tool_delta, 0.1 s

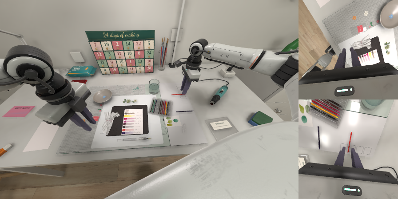R 218 438 459, 0 100 0, -8 0 100, 24. L -237 364 186, 0 100 0, 23 0 97, 20. Base. Head -22 49. Camera 482, 0 75 66, 100 0 0

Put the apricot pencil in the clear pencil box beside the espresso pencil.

R498501500500499502500 L500500500 B500500500
